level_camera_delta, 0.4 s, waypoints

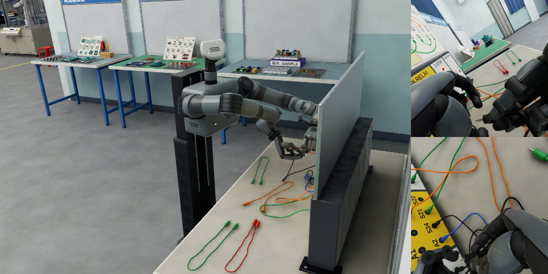R 391 779 1593, 91 12 -40, -26 91 -33, 0, tips 16 37 122, 25 59 125, 6 42 121, -14 43 57. L 415 772 1575, -24 93 -27, 34 34 88, 18, tips 18 -21 107, 26 -67 109, 6 -43 74, -13 -40 66. Base. Camera 921, -2 39 92, 100 6 0

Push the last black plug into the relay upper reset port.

R504498472t504528487i499482492m500492495r500500500 L544482562511492492496t500496501i500501500m500500499r500500500 B500500500
